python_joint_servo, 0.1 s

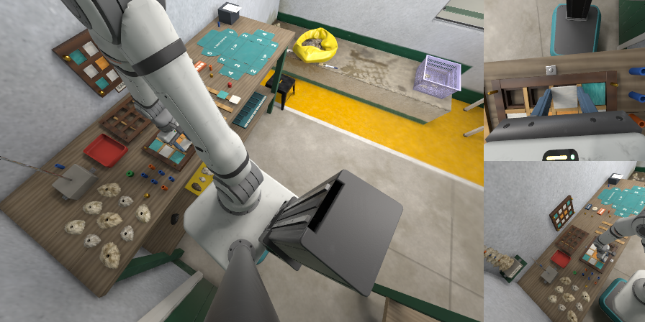R joints 0 22 134 -8 37 -3, 383 -20 868, -22 -8 -97, -18 98 -4, 49. Torso joints 477. Base. Camera -39 104 1486, 26 -32 -91, -77 -63 0
arm.servo_j([0.005, 0.378, 2.333, -0.136, 0.654, -0.061])
arm.gripper.move(0.049)
torso.move(0.477)
base.move(0.000, 0.000, 0.000)

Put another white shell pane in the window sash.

arm.servo_j([0.003, 0.393, 2.332, -0.138, 0.641, -0.056])
arm.gripper.move(0.043)
